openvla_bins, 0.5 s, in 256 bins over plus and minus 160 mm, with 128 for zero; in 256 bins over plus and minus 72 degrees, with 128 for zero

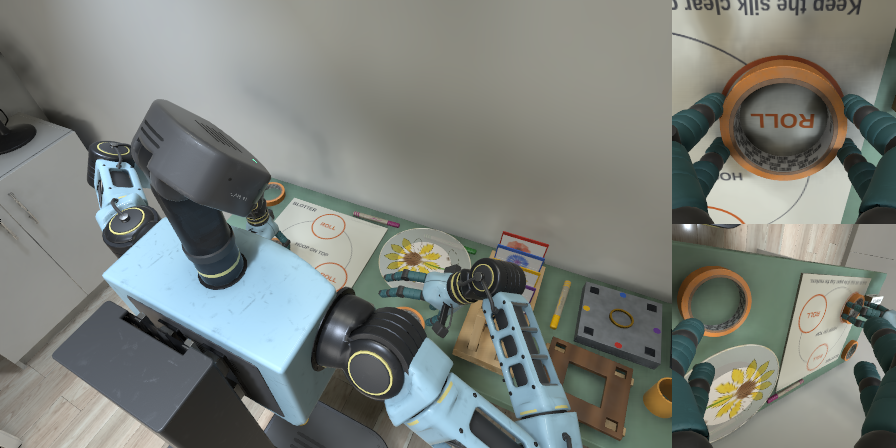R 155 158 868, -50 30 81, -80 -53 -30, 110, tips 19 -63 131, 19 63 131, -19 63 131, -19 -63 131. L -187 76 1183, 10 67 73, -87 -30 40, 77, tips 19 46 131, 19 -47 132, -19 -48 132, -19 47 132. Base. Camera 923, -10 -68 -73

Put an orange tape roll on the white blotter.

127 139 148 119 136 109 251 128 128 128 128 128 128 128 128 128 128 128 128 127 120 120 128 128 128 221 128 147 128 128 103 128 128 103 128 128 152 128 128 128 128
